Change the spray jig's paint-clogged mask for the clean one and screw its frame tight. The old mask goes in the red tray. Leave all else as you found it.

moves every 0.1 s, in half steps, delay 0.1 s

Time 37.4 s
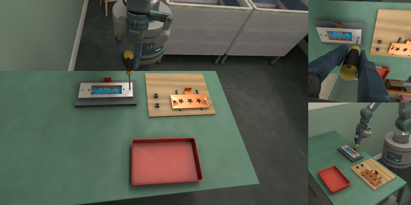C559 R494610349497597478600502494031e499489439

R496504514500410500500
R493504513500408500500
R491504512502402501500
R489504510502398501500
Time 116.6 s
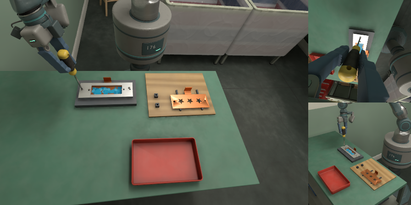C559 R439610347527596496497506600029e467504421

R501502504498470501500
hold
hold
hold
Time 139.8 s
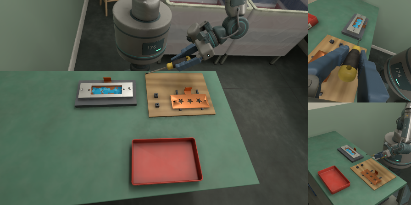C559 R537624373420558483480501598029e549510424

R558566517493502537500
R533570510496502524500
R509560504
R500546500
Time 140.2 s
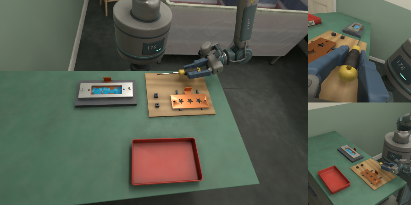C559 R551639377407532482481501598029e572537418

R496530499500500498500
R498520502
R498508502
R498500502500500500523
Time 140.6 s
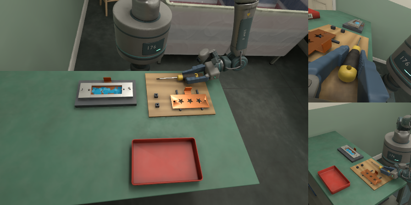C559 R552647377407531482482500598029e575544416

hold
hold
hold
hold
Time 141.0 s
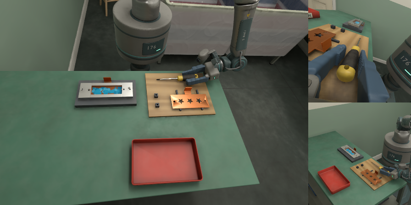C559 R552647378407531482482500598048e575544416

hold
hold
hold
hold
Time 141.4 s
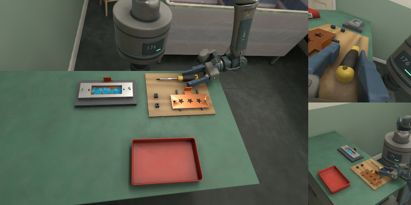C559 R552647377407531483482500598052e575544416

hold
R494498499
hold
hold
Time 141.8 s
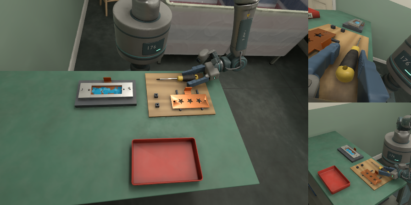C559 R551647377406531482482500598052e575544416

hold
hold
R497486504
R497470506
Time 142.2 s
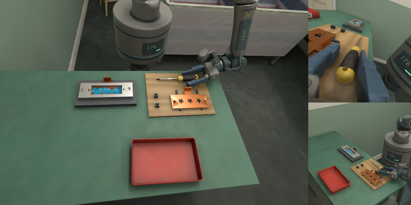C559 R551647377407531483482500598052e575544416

R497448506
R494432501500500498503
R471434494504502491500
R443446489506504481506
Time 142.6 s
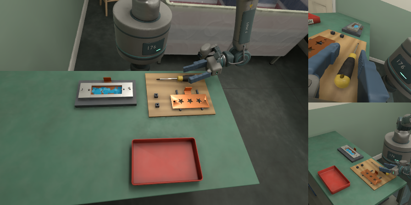C559 R551637378407531482481500598052e572536419

R418470483508506473500
R408492482510506469504
R404504481511506467500
R404504480509506465504
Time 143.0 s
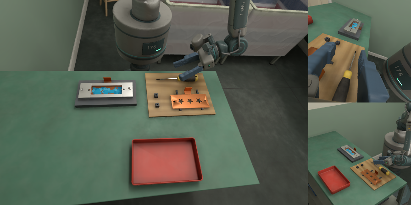C559 R535631374414549488485497599062e555519418

R404502480509504465500
R404502481509504465504
R406502481509506465500
R406502481509506465505
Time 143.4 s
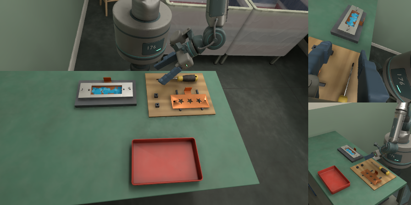C559 R514632370429570495487493599070e534507417

R408502482508506467500
R408502481508506467504
R410502482508506467500
R408500480508504467504
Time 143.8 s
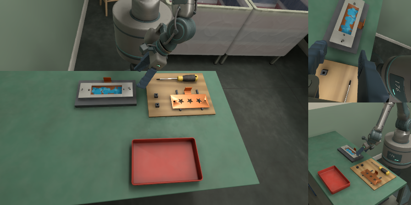C559 R494633365449586504490489599079e514501417

R410498482507504467500
R410498482507506465504
R410500481507506465500
R412500480506504467500
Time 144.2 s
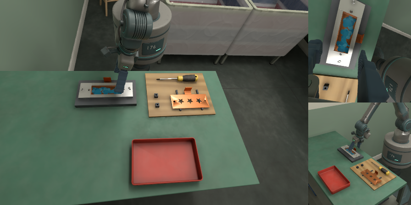C559 R474633360474596511491486599087e496500416

R422506483505504472500
R437512487505502476500
R464520494503500486500
R488524501
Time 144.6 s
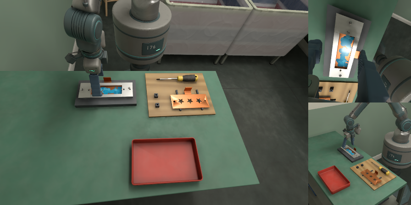C559 R456635356497599517490483598087e480506411

R502514504
hold
R502498502
hold
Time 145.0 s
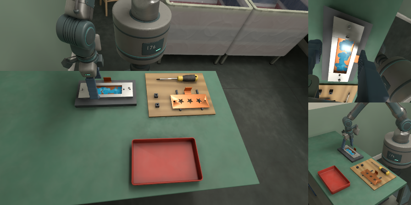C559 R455639356498598517490483598087e478509409

hold
hold
hold
R504496504
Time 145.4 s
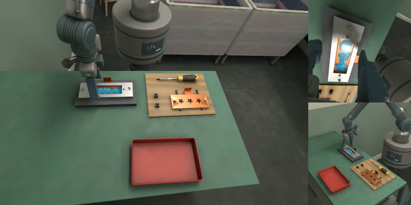C559 R455639356498598517490483598087e478509409

hold
hold
hold
hold
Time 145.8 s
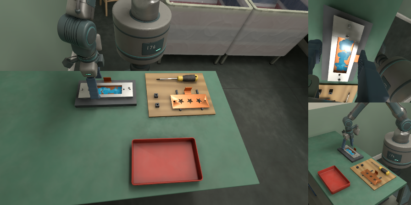C559 R455639356498598517490483598087e479508409

hold
hold
hold
hold
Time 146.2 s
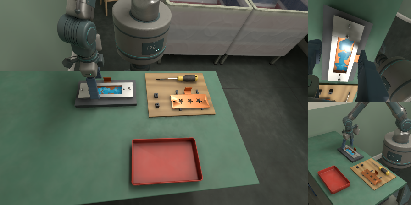C559 R455639356498598517490483598087e479508409

hold
hold
R498508502
R498520502
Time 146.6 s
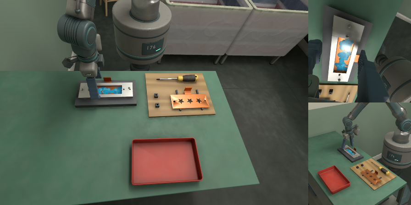C559 R455639356498598517490483598087e479508409

R498528502
R500526502
R502522502
R502514502
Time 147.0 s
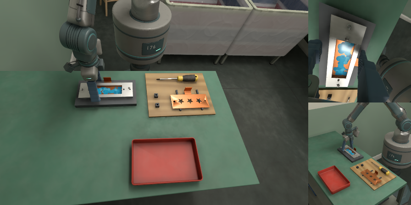C559 R454644356498598517490482598087e477511406

R500506498498500500500
R500500496
hold
R502498500
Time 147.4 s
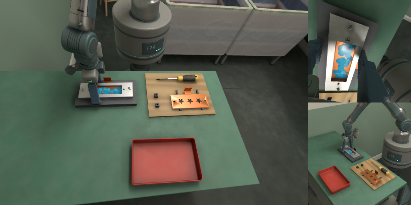C559 R454647355498599517490483598087e477513405

R502498500500500500460
R502498500500500500460
R502498500500500500460
R502498500498500500460
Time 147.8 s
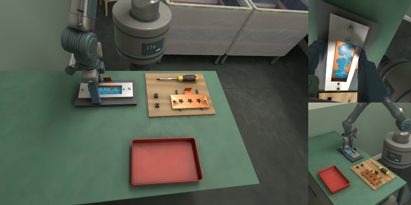C559 R455647355498598517490483598075e477513405

R502498500500500500490
R502498500500500500490
R500498500498500500490
hold
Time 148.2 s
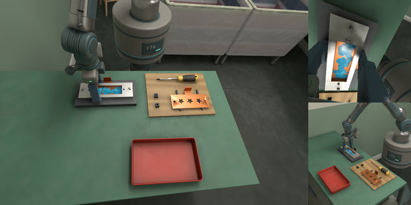C559 R455647355498599517490483598075e477513405

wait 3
R502496500
R502490500
R502486500
R502482500
R500482500
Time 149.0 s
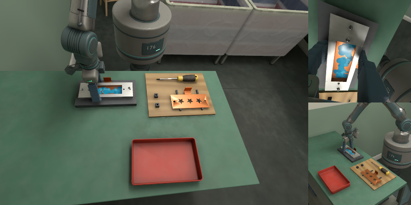C559 R455646355498598517490483598075e477512405

R500484500
hold
hold
R502486500
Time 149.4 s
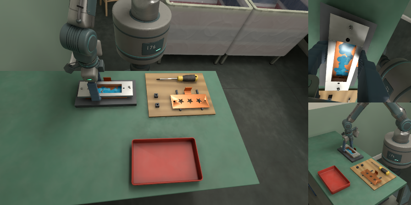C559 R455644355498598517490483598075e477512406

R502476500
R500462500
R500454496
R495452475
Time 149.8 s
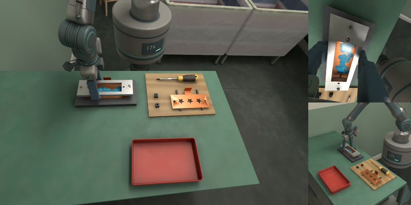C559 R455640355498599517490483598075e478510408

R490454445
R486472420
R483492408
R484502406
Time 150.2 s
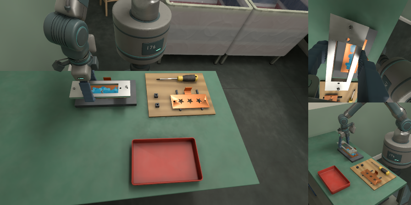C559 R453632344498598517490483598075e478512405

R483502406
R483502406
R483506412
R487520434
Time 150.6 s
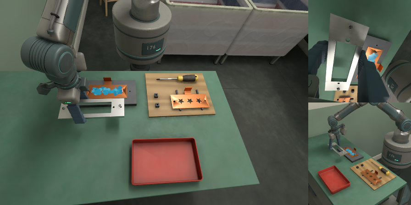C559 R449634323498598518490482598075e475527393

R492536459
R498548482
R500552496498500500500
R500542504
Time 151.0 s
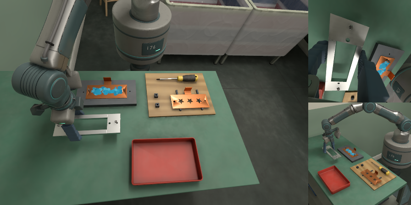C559 R447642312498598517490483598075e474540385

R500530504
R502512502
hold
hold
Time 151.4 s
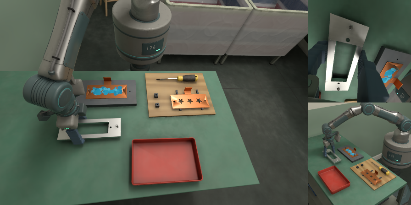C559 R447650312498598517490483598075e473544383

hold
hold
R500500502
R500504502
R500506504
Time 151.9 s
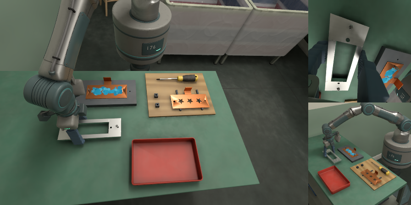C559 R447650312498598517490483598075e473544383

R502506504
R502506502
R500506502
R502494504500500500500
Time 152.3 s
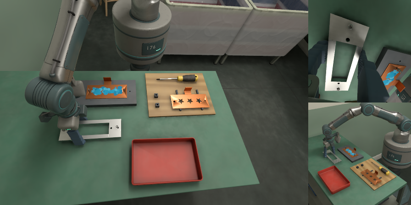C559 R447652312499599516489484598075e473545383

hold
hold
hold
hold
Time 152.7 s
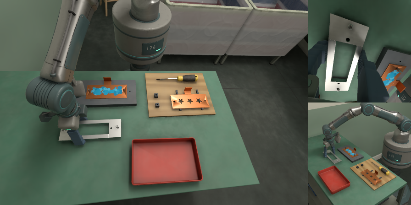C559 R447652312498599517490483598075e473545383

hold
R500496502500500500515
hold
hold
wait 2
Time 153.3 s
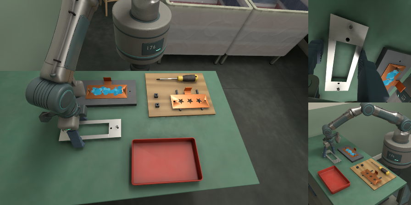C559 R447652312498599517490483598090e473545383

hold
hold
R501484506
R501466508
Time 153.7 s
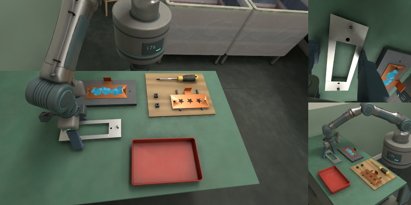C559 R447652312498599517490483598090e473545383

R501442506
R501428508500500500490
R509428531498500500500
R520440558494500499475
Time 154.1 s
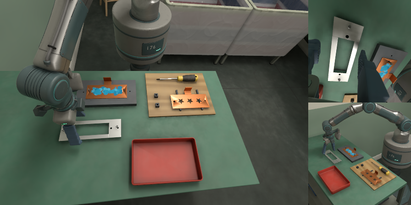C559 R447641313498599517490483598090e474539386

R530464583492500499500
R534486596492500499483
R534496600490500499500
R534496600490500499483
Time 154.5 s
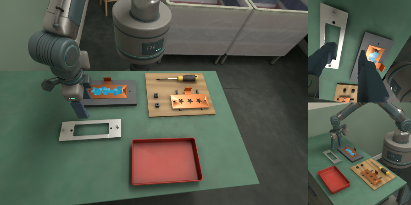C559 R452634329499599511489489599051e477518399

R534496602492500499500
R536498600492500497487
R532502594492500497500
R528506581494500499500
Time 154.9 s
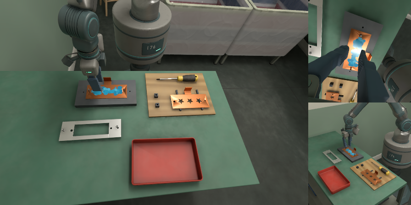C559 R459633350499600503489497599023e481504414

R517516550
R508524519
R502518502
R502504502500500498500
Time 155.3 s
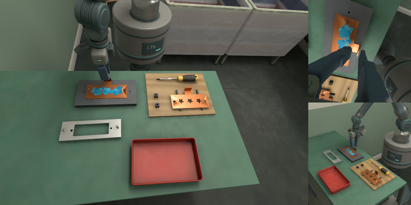C559 R463637361500600500489500599023e483500420

hold
hold
R500510504
R500524504500502502500
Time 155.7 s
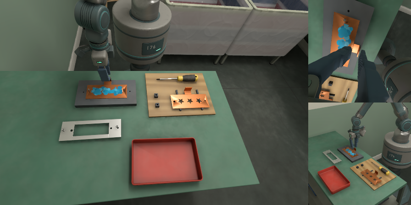C559 R463638361500600500489500599023e483500419

R502532502
R502532502500500500500
R502526502
R500516502
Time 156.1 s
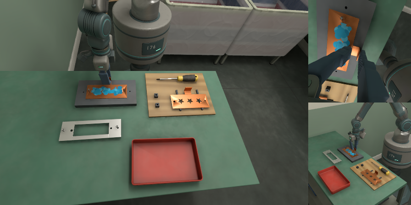C559 R463645362500600500490500600023e481503415

R502506500
R500500498
hold
hold
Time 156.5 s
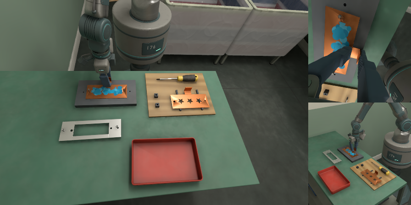C559 R463647361500600500490500599023e481505413

R502498502500500500477
hold
hold
hold
hold
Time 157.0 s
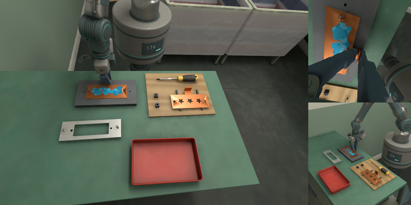C559 R463647361500600500490500599002e481505413

hold
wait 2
R500488502
R500478502
R500470502
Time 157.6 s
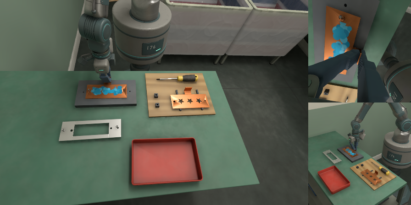C559 R463646361500600501490499599002e481505413

R500466502
R500456502
R504450498
R520450478
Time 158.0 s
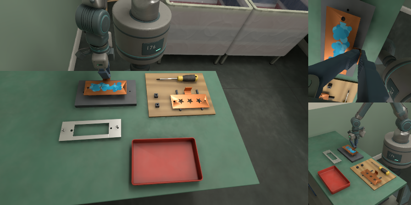C559 R463639361500600501490499599002e482502417

R541456456498502500500
R556472437
R565490428
R569500422498502500500
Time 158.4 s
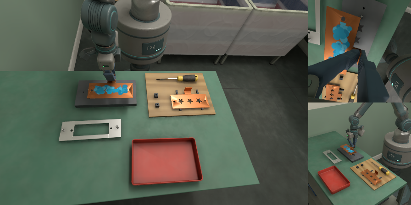C559 R473632350500600501491499600002e487500418

R569500422
R569498423
R568498425
R568498423496502500500
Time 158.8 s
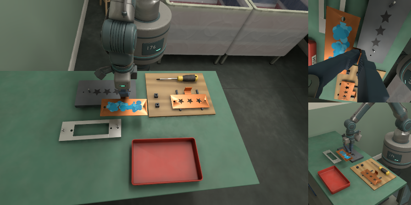C559 R488633333499600501492499600002e494507407

R568498423
R568498423
R567498422498502498500
R568498422
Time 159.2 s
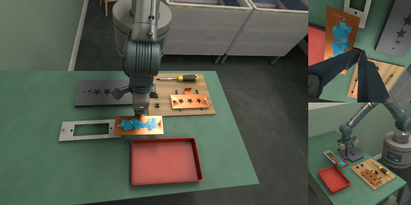C559 R503633316499600501493499600002e501516397

R569500424496502500500
R569500424496502500500
R568500426
R560504433
